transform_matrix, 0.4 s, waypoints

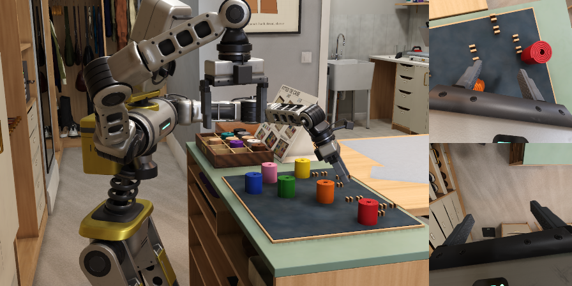R 378 -413 391, 0 0 -100, 81 59 0, 110. L 639 123 114, 50 -4 -86, -6 -100 1, 70. Base. Camera 532 -1431 602, -18 95 -24, 98 19 -1
right matrix: -0.588 0.809 0.001 0.378 0.809 0.588 0.001 -0.413 0.000 0.002 -1.000 0.391; gripper: 0.110
left matrix: 0.861 -0.062 0.504 0.639 -0.049 -0.998 -0.038 0.123 0.505 0.008 -0.863 0.114; gripper: 0.070
base: 0.000 0.000 0.000

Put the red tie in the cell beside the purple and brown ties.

right matrix: -0.588 0.809 0.001 0.378 0.809 0.588 0.002 -0.413 0.001 0.002 -1.000 0.391
left matrix: 0.809 -0.231 0.541 0.703 -0.188 -0.973 -0.136 0.026 0.557 0.008 -0.830 0.106
